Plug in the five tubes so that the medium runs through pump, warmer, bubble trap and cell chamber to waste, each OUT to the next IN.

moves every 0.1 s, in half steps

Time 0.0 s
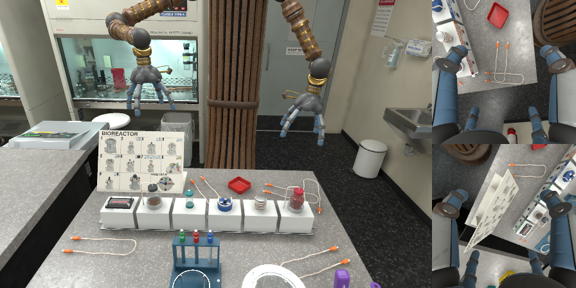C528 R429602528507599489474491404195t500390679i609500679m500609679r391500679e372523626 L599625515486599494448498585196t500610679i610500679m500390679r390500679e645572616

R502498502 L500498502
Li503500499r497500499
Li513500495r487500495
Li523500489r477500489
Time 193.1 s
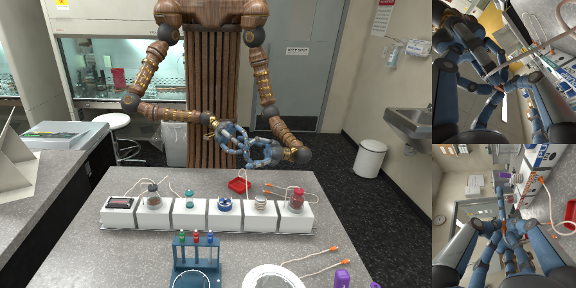C528 R535646515561518423552564556018t500482679i519500679m500520679r481500679e390617582 L536647509401490492490599506006t500512662i616500677m499487662r384500677e585642616

R500500502500500498500t500505500i494500500m500495500r505500500
Rt500505500i494500500m500495500r506500500 Lt500491493m500512492
Rt500505500i494500500m500495500r506500500
Rt500501499i498500499m500494499r503500499
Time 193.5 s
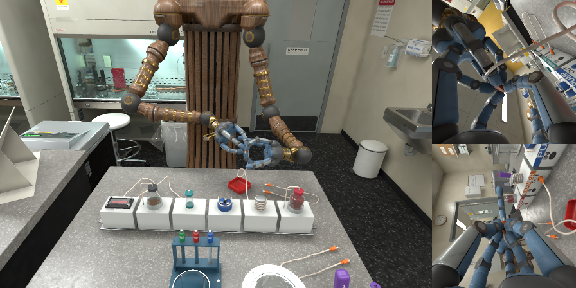C528 R535646515561518423552564556010t500486680i514500680m500516680r485500680e390618583 L536647508401490492490599506006t500512662i616500677m499487662r384500677e585642616

Rt500504498i494500497m500495497r506500497
Rt500508496i487500494m499489494r512500494
Rt500512494i482500490m499484491r517500491
Rt500513493i480500489m499482490r519500489 Lt500493494m500510493
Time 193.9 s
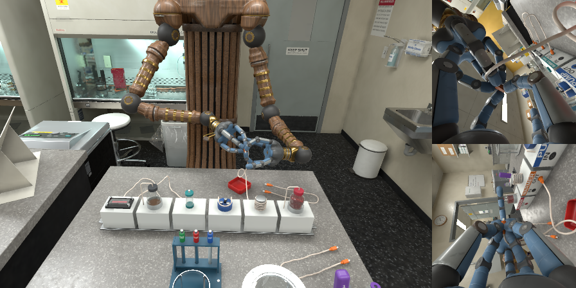C528 R535646515561518423552564556007t500488679i513500680m501514679r487500680e390618583 L536647508401490492490599506006t500512662i616500677m500487663r384500677e585642616

Rt500513493i480500488m499481489r520500488 Lt500497498m500505497
R498498502 Lt500501500m499500500
Rt500513492i480500487 Lm500499500
Lt500502500m500498500
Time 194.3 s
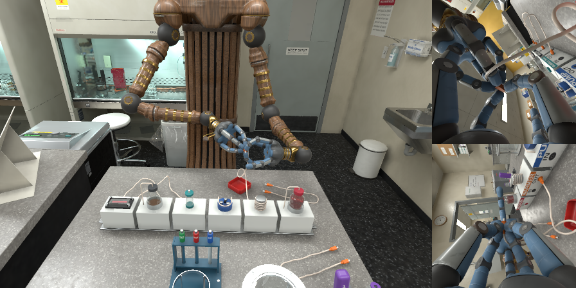C528 R535646515561518423552564556006t500488679i512500680m501514679r487500679e390617583 L536647508401490492490599506009t500514662i616500677m500485663r384500677e585642616

Lt500502500m500498500
Lt500505500i502500499m500495500r498500499
Lt500511500i515500492m500489500r485500492
Lt500513500i520500489m500487500r483500491
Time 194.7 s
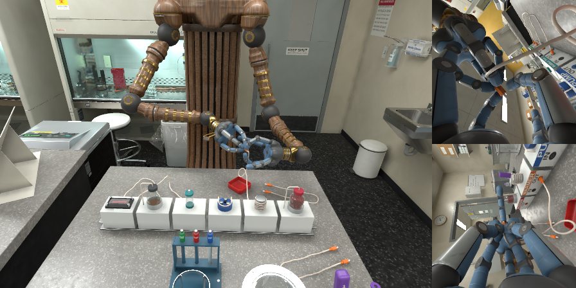C528 R535646515561518423552564556001t500492677i508501677m502513679r488498679e390617583 L536647508401490492490599506024t500522662i623500673m500478663r377500673e585642616

Rt500509495i484499491 Lt500508500i520500488m500492500r483500490
Li516500489r485500490
Li511500491r487500490
Li507500494r490500492
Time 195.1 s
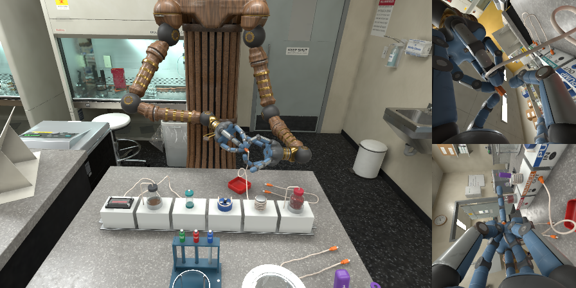C528 R535646515561518423552564556001t500492677i508501678m502513679r488498679e390617583 L536647508401490492490599506035t500528662i643500661m500473663r360500662e585642616

Li503500497
L500498502i505500496
L520500505
L549502507
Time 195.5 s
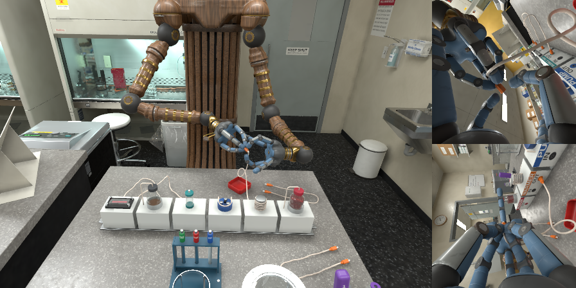C528 R535646515561518423552564556001t500492677i508501678m502513679r488498679e390617583 L538647509401490492490599506035t500527662i645500659m500473663r355500658e586642616

L569506508504500500500i501500499
L573506507510500497500
L561504506520500495500
L538502506530500492500
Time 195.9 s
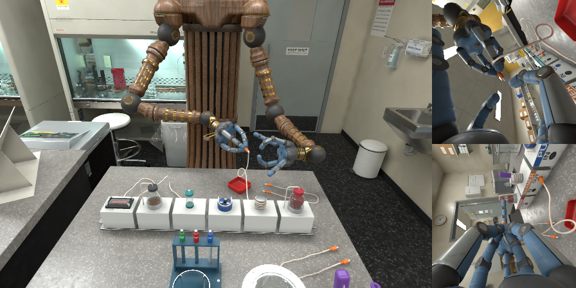C528 R535646515561518423552564556001t500492677i508501678m502513679r488498679e390617583 L553649510401493490491599515035t500527662i646500658m500473663r355500658e591640615

R488506497498502504500 L522502505536500492500e522492501
R475518492497502510500 L518500503536500492500
R465526486493504518500 L518500503536498492500
R457532483492506527500 L518500503536496492500
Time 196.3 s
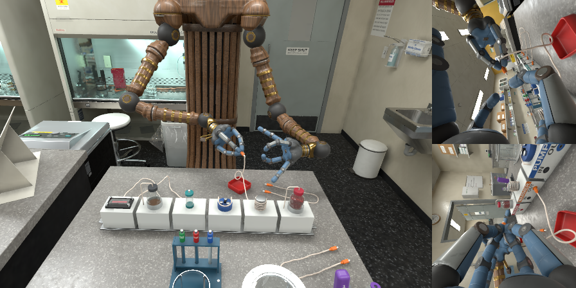C528 R529650512557521421546572552001t500492677i508502678m502513679r488498679e388615582 L558650510401503488497589545035t500527662i646500658m500473663r355500658e595639617

R455534483492506531500 L518500503534496492500
R457532485492504533500 L516500503534496494500
R461530484492504535500 L514502503536494494500
R463528484492504535500 L514500501536494494500
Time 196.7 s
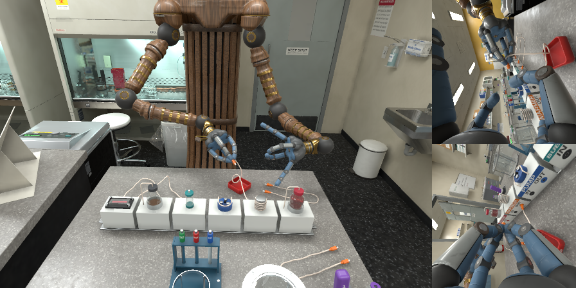C528 R520658508548529417528584546000t500492677i508501678m502512679r488498679e387609576 L563651510402511486499574567035t500527662i646500658m500473663r355500658e596639618

R465528486494504534500 L514500503534492494500e516494503
R465526486494504534500 L514500503534492494500e516496505
R465524488496504536500 L514500503534492494500
R467524488496502536500 L512500503534492494500
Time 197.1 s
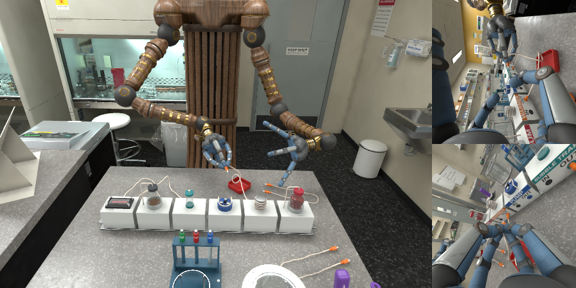C528 R512664505537537415505591542000t500492677i508501678m502512679r488498679e388603569 L566652510403519484497553585035t500527662i646500658m500473663r355500658e598638620

R467524486496502536500 L512502503534490494500
R467526488498502534500 L512502501534488494500
R469524488500500534500 L512500501534488494500
R469524486500500536500 L510500503534488494500
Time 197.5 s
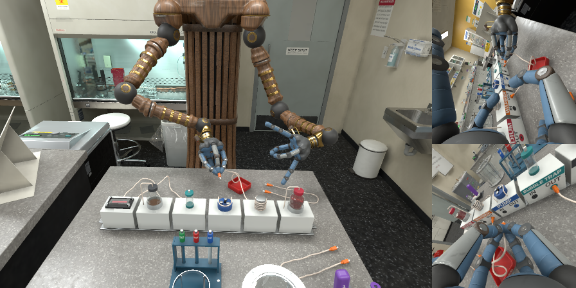C528 R505671501526544414480590540000t500492677i508501678m502512679r488497679e391597563 L569653510406528482490529595035t500527662i646500658m500473663r355500658e599638621

R467524486500500536500 L510500503534488496500
R465526486502500536500 L512502501532488496500
R465528484502498536500 L512500501532486496500e514494501
R467528482504498536500 L510500503532484496500e512494503
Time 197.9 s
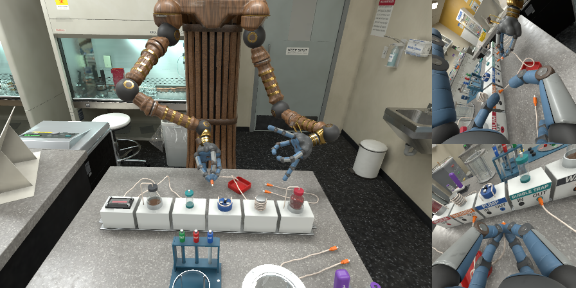C528 R499677498516550415459582540000t500492677i508501678m502512679r488497679e396591557 L572654510408535480482507598035t500527662i646500658m500473663r355500658e601638622

R467528478504498534500 L510500501532484494500
R464532474506498534500 L510502501532484494500
R462536468506498534500 L508502501528484496500
R466538462506496532500 L508500501524486499500
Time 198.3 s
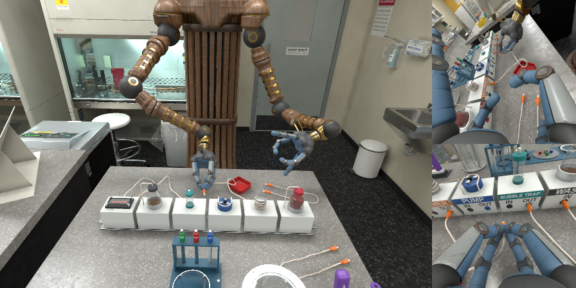C528 R490686491502555417436565541000t500492677i508501678m502512679r488497679e402586552 L575655510413544478468483593035t500527662i646500658m500473663r355500658e602637623

R473536454505498524500 L506500502520488499500
R479530451505500512500 L504500502516490497500
R490522461502500504500 L500500504510494497500
R494514470 L498498504
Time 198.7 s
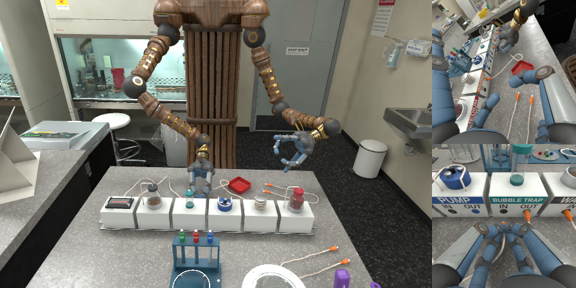C528 R486692481498557418430558542000t500492677i508501678m502512679r488497679e407585550 L577656509415547477462473589035t500527662i646500658m500473663r355500658e602637623

R497506484
R498500496
hold
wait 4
L496496502
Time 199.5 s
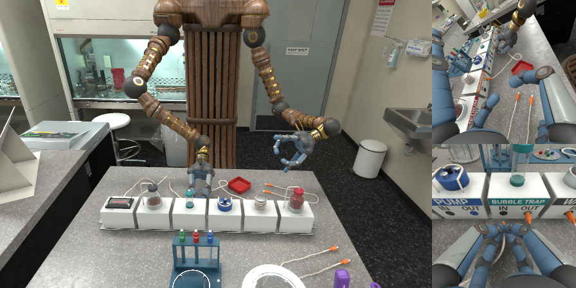C528 R486693479498557418430558542000t500492677i508501678m502512679r488497679e408586550 L577656510415547477462474589035t500527662i646500658m500473663r355500658e602637623

hold
hold
R498500500488500501500
R500500500474500500500e505548524
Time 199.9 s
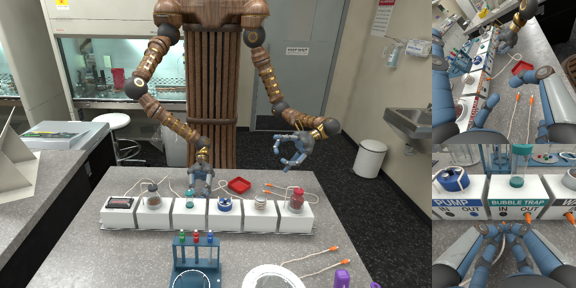C528 R486693478498552415430560539000t500492677i508501678m502512679r488497679e409587550 L576655510415547477462474589035t500527662i646500658m500473663r355500658e601637623

R500500500468498500500e502566536
R498500500468500500500 L498498502
R496500500470500502500
R498500502474500502500
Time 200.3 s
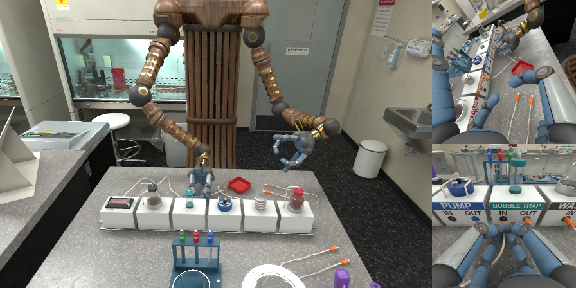C528 R486692478498534406430566526000t500492677i508501678m502512679r488497679e411598556 L576655510415547477462474589035t500527662i646500658m500473663r355500658e602638623

R500500502478500499500e517536521
R498498500484500499500e507536524
R498500496490500501500e501526520
R496498492e499516514
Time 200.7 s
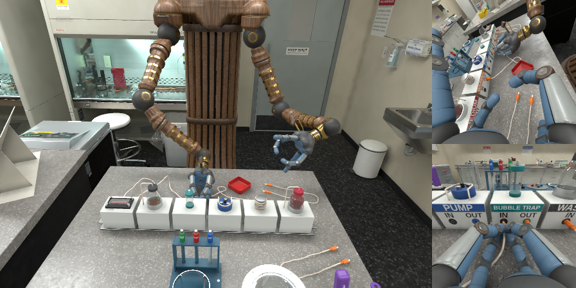C528 R486692477498522403430569517000t500492677i508501678m502512679r488497679e413605560 L576656509415547477462474589035t500527662i646500658m500473663r355500658e602638623

R497498490
R497498490
R497496490
R495496486
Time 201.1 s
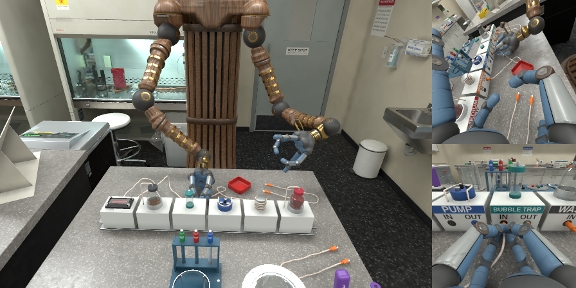C528 R486692475498522403430569517000t500493677i508501678m502512678r488497679e413606561 L576655510415547477462474589035t500527662i646500658m500473663r355500658e602637623

hold
hold
R498500500
hold
hold
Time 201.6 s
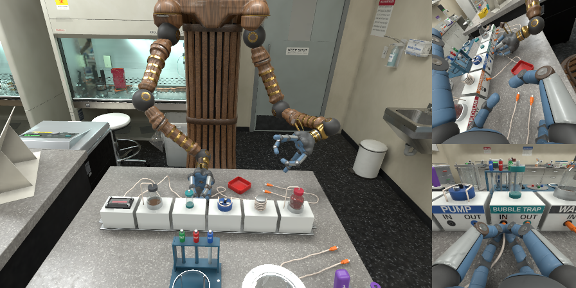C528 R486692475498522403430569517000t500493677i508501678m502512678r488497679e413606561 L576656509415547477462474589035t500527662i646500658m500473663r355500658e602637623

hold
R498498502
hold
hold
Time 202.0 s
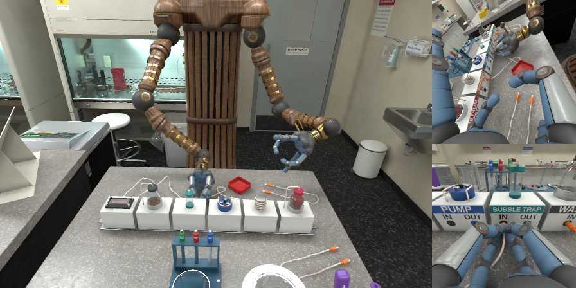C528 R486692475498522403430569517000t500492677i508501678m502512678r488497679e413606561 L576656509415547477462474589035t500527662i646500658m500473663r355500658e602637623

hold
hold
R498496496504500500500t500506496i488499492m498485491r516503490
R495496490510500499500t500498499i498499497m498495496r506503495
R495496490514500499500t500490501i509499500m498504499r495503499
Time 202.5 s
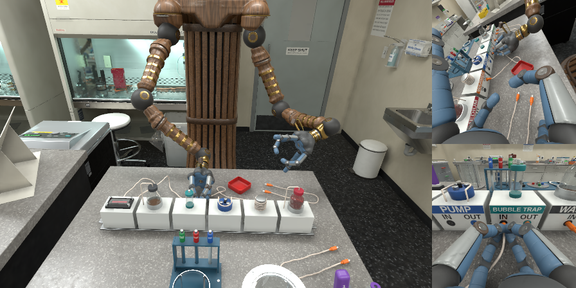C528 R486692475498527404430568521002t500491676i508501677m501513678r487497678e412604560 L576655510415547477462474589035t500527662i646500658m500473663r355500658e602637623

R498496492518500499500t500488502i512499502m499507500r493503500
R498496494520500499500t500489503i514499503m499508501r492503501
R498498498520500499500t500496501i508499502m499507501r493502501
R498498500520500499500i503500501m499502501r497501501
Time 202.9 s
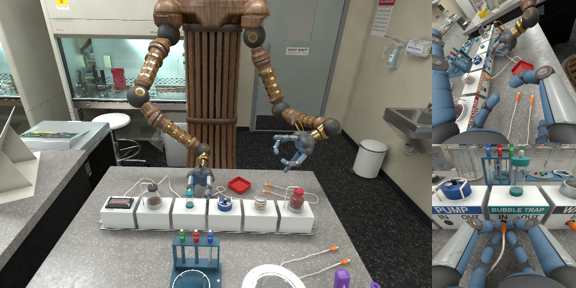C528 R486692474498541409430565530021t500480679i521500679m500521678r479500679e408600558 L576656509415547477462474589035t500527662i646500658m500473663r355500658e602637623

R498496502522500499500r500500501
R498496500526500500500i499500500m500499500r501500500
R500498500526500500500
R500498502516500499500
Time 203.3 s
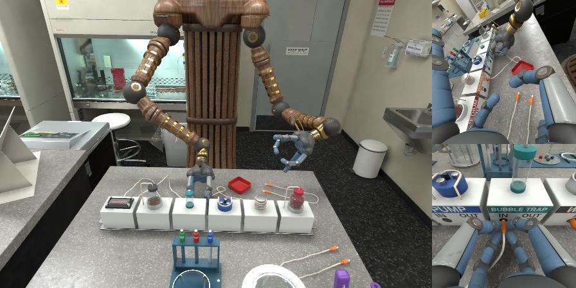C528 R486693474498556417430558541020t500480679i520500679m500520679r480500679e405594555 L576656509415547477462474589035t500527662i646500658m500473663r355500658e601637623

hold
hold
hold
Rt500504500i495500500m500496500r505500500
hold
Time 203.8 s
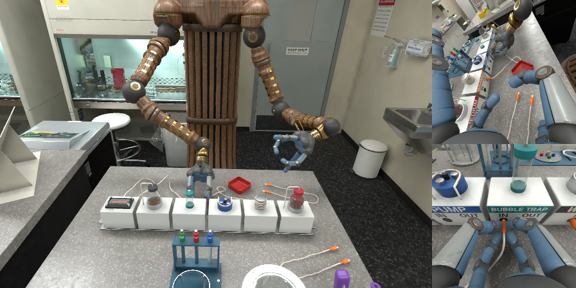C528 R486693474498557418430558542019t500481679i519500679m500520679r480500679e405593555 L576656509415547477462474589035t500527662i646500658m500473663r355500658e602637623

Rt500504500i495500500m500495500r505500500
Rt500499500i494500500m500495500r505500500
Rt500499500i499500500m500495500r505500500
Rm500495500r506500500
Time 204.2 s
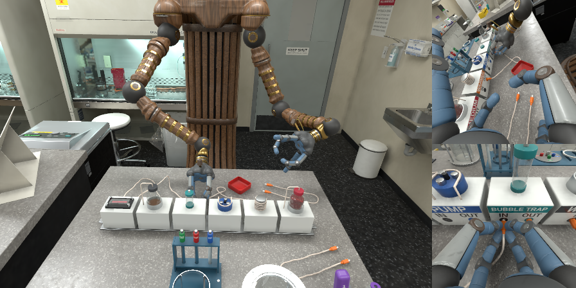C528 R486693474498557418430558542012t500483679i515500680m500514679r486500680e405593555 L576656509415547477462474589035t500527662i646500658m500473663r355500658e602637623

Ri498500499m500499500r502500499
Rt500506497i487500494m500490494r511500493
Rt500512493i478500488m500482488r519500487
Rt500514493i477500486m500480487r522500486
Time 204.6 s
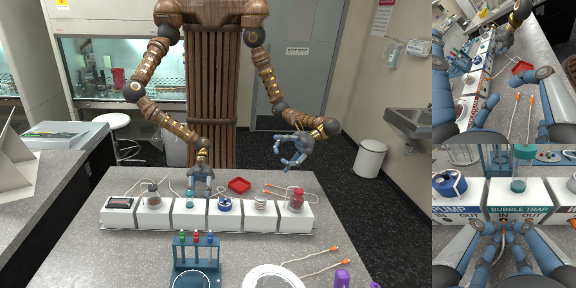C528 R486693474498557418430558542007t500485678i513500679m500511678r487500679e405593555 L576656509415547477462474589035t500527662i646500658m500473663r355500658e602637623

Rt500510495i481500489m500484490r518500489
hold
hold
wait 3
R498498496t500515491i473500483m500477484r526500483
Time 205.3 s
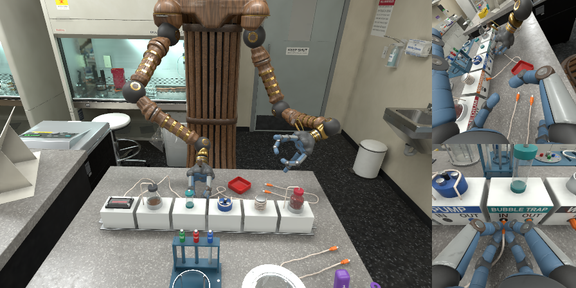C528 R486693474498557418430558542006t500485678i513500679m500511678r487500679e405593555 L576656509415547477462474589035t500527662i646500658m500473663r355500658e602637623

R495496488t500519488i467500477m500471479r532500478
R495496484t500522485i463499472m500466474r536500473
R493496478500500500500t500525483i460499468m501463470r540500468
R490496475t500527480i457499464m501460466r543500464
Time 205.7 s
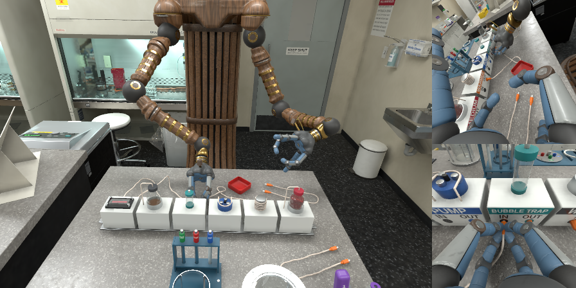C528 R486692473499558418430558542005t500487677i512502679m499511678r487500679e405592554 L576655510415547477462474589035t500527662i646500658m500473663r355500658e602637623

R490496471
R490494467
R490492467
R488492467
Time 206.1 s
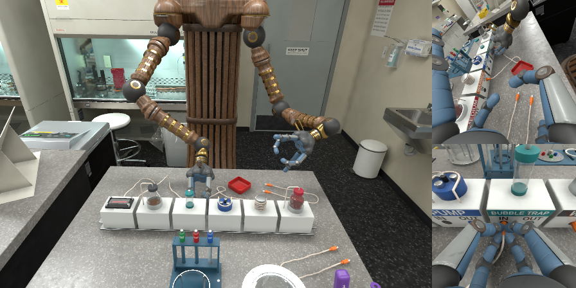C528 R486692472499558419430558542004t500488676i511503678m499512678r487501679e405592554 L576655510415547477462474589035t500527662i646500658m500473663r355500658e602637623

hold
hold
R488494465t500527479i455497460m502456461r546499459
R488492463m502455460r547499458
Ri455497459
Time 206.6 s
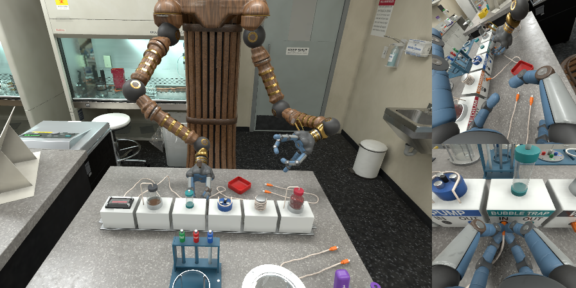C528 R486692472499559419430557542004t500489675i511503678m498512678r487502679e405592554 L576655510415547477462474589035t500527662i646500658m500473663r355500658e602637623

R488494465
R491496481
R496498496
R496500504
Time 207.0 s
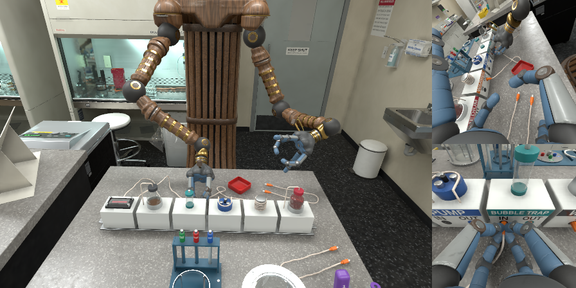C528 R486693472498557418430558542004t500488676i511502678m499512678r487501679e405592554 L576656509415547477462473589035t500527662i646500658m500473663r355500658e602637623

R499500510
R499500510500500500500
hold
hold
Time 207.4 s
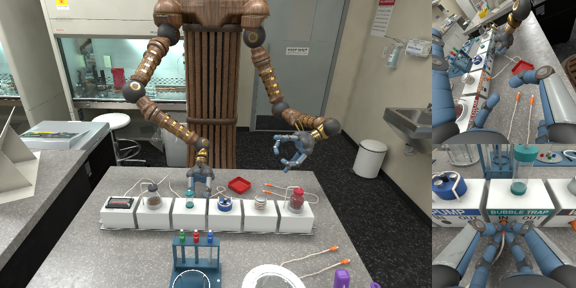C528 R486693472498557418430558542004t500488676i511502678m499511678r487500679e405593554 L576656509415547477462474589035t500527662i646500658m500473663r355500658e601637623

hold
R498498502500500500500 B500500500
hold
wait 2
R498498502
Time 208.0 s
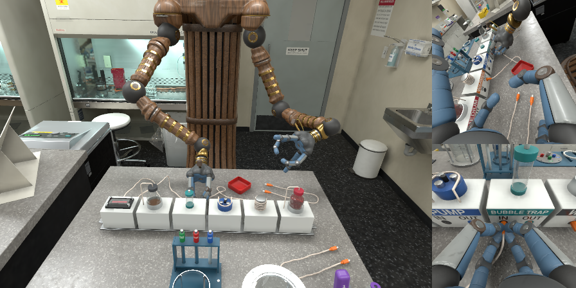C528 R486693472498557418430558542004t500488676i511502678m499511678r487500679e405593554 L576656509415547477462474589035t500527662i646500658m500473663r355500658e601637623

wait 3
Rt500528479
R498498506t500524483i460498466m501461467r541500465 L494506506498504494500
R499500510t500509493i481498484m501481485r521500484 L491514511493506486500
Rt500493501i505498498m501506498r496500497 L489518515491508481500
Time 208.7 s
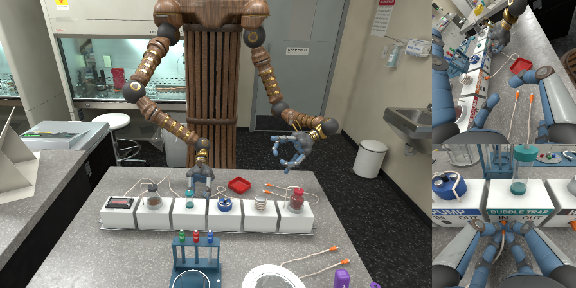C528 R486693472498557418430558541004t500487676i512501678m499511678r487500679e405593554 L576658510416551478463477590035t500527662i646500658m500473663r355500658e601638623

Rt500488503i513499501m501514501r488500500 L489520517488510475500
Rt500488503i515499502m500516502r487501501 L489522517488514471500
R499494508m500512503 L489522515488516469500
R499482514t500498500i504500501m500504501r496500501 L489522513488516469500
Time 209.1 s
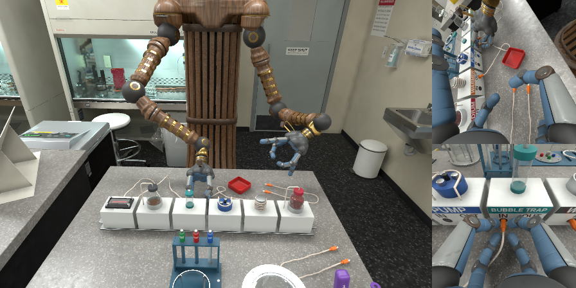C528 R486692474498557418430558542032t500474679i526500679m500526678r474500679e404593554 L574664514428567481470495595035t500527662i646500658m500473663r355500658e598639625

R499466524500500498500t500501500 L491520511490516469500
R498448536500504492500m500499500r501500500 L491518511492518468500e512494497
R499440546499510484500i499500500 L491518511492520468500e516492495
R499444548497514476500 L491518511492520468500
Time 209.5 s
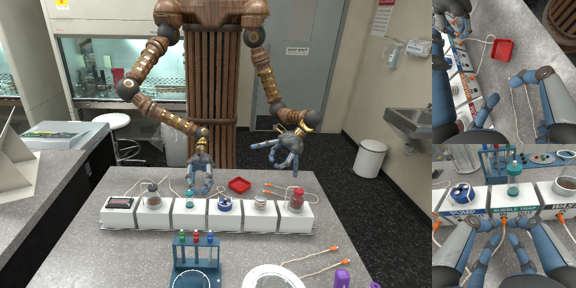C528 R486681483500557418437564545030t500475679i525500679m500525679r475500679e398590555 L573669515444581485485507599035t500527662i646500658m500473663r355500658e599639626

R499452544494516470500 L491518511494520470500
R498458538496518466500 L491518509496522470500
R498464536496518466500 L491518509496522470500
R498468536496518466500 L493520508496522470500
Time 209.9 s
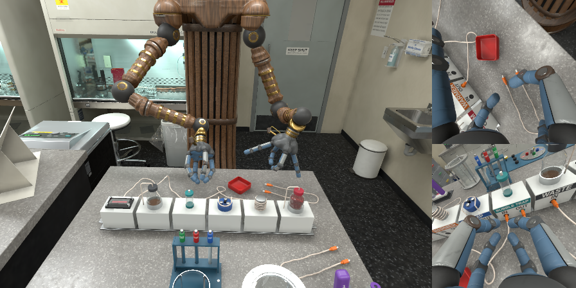C528 R486672491503555416461578549030t500475679i525500679m500525678r475500679e389595563 L572674517462592490504512599035t500527662i646500658m500473663r355500658e600638625

R498468534496518466500 L491522509498522472500
R500468534496516468500 L491522509498524472500e525486482
R500468534496516468500 L493524508500524472500
R498466536496516466500 L493526508502524472500
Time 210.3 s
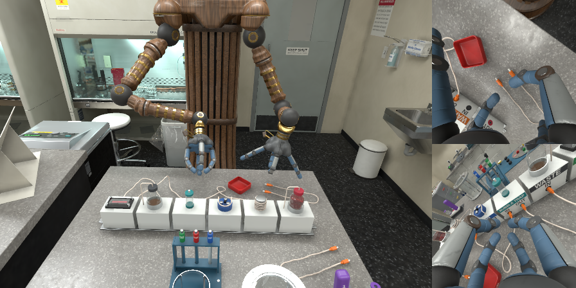C528 R486666497505552415485585551030t500475679i525500679m500525678r475500679e383602572 L571679519479598494522510597035t500527662i646500658m500473663r355500658e604636622

R498466538496516466500 L492528506502524474500
R498466538496516468500 L492532506504524474500
R500466538498514470500 L494538506504520476500
R500468536498512472500 L494550506501512486500
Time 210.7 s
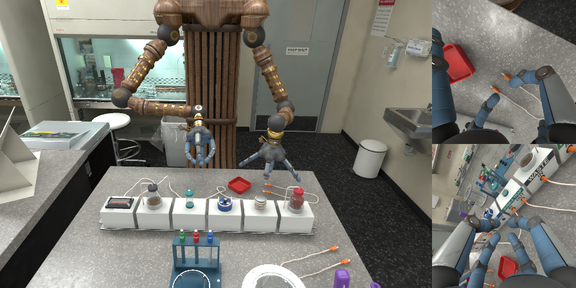C528 R486657506508549413516585550030t500475679i525500679m500525678r475500679e379609582 L570688520499600500541501591035t500527662i646500658m500473663r355500658e607633617

R498468534499510478500 L496558506500504496500
R500472530499508484500 L496550504
R499478524497506488500 L500534502500500500500
R499488512 L500518502
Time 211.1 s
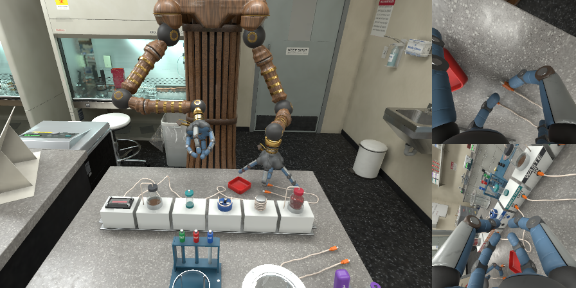C528 R486652512509547412528583548030t500475679i525500679m500525678r475500679e377613588 L570699520500600500542500591035t500527662i646500658m500473663r355500658e605635619

hold
R500500502500500500500
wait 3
L500498502
R500500504 L502498502
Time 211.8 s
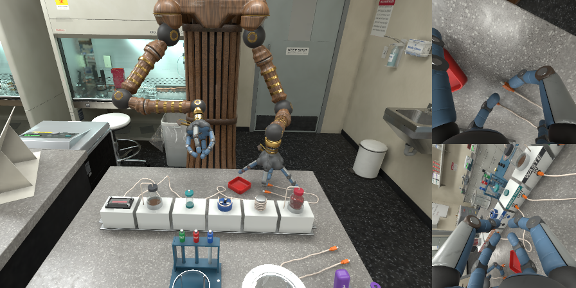C528 R486652512509547412528583548030t500475679i525500679m500525678r475500679e377613588 L570699520500600500542500591035t500527662i646500658m500473663r355500658e605635619

hold
hold
hold
L498508502t500496500m500505500
